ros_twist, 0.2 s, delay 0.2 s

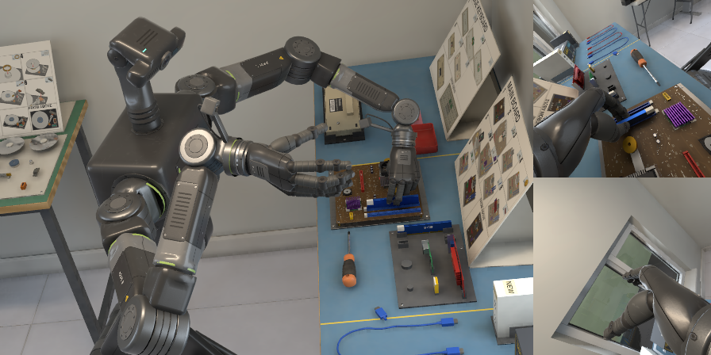R 457 -266 651, 87 49 0, 49 -87 -5, 96, tips 15 -12 123, 21 106 124, 4 106 125, -13 107 122, -28 104 102. L 429 354 50, -21 -4 -98, -22 98 1, 2, tips 15 -39 124, 23 -56 126, 6 -56 125, -10 -43 56, -22 -42 51. Base. Camera 751 -1354 1435, -29 76 -59, 96 24 -16

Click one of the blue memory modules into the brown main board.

right_twist: {linear: {x: -0.003, y: -0.001, z: 0.001}, angular: {x: 0.00, y: 0.00, z: 0.00}}
right_gripper: {position: 0.096}
right_thumb: {thumb_x: 0.000, thumb_y: 0.000, thumb_z: 0.000}
right_index: {index_x: 0.000, index_y: 0.000, index_z: 0.000}
right_middle: {middle_x: 0.000, middle_y: 0.000, middle_z: 0.000}
right_ring: {ring_x: 0.000, ring_y: 0.000, ring_z: 0.000}
right_little: {little_x: 0.000, little_y: 0.000, little_z: 0.000}
left_twist: {linear: {x: -0.001, y: -0.001, z: -0.003}, angular: {x: 0.00, y: 0.00, z: 0.00}}
left_gripper: {position: 0.004}
left_thumb: {thumb_x: -0.003, thumb_y: 0.034, thumb_z: 0.009}
left_index: {index_x: 0.002, index_y: -0.017, index_z: 0.005}
left_middle: {middle_x: 0.000, middle_y: -0.015, middle_z: 0.005}
left_ring: {ring_x: 0.000, ring_y: 0.000, ring_z: 0.000}
left_little: {little_x: 0.000, little_y: 0.000, little_z: 0.000}
cmd_vel: {linear: {x: 0.000, y: 0.000}, angular: {z: 0.00}}
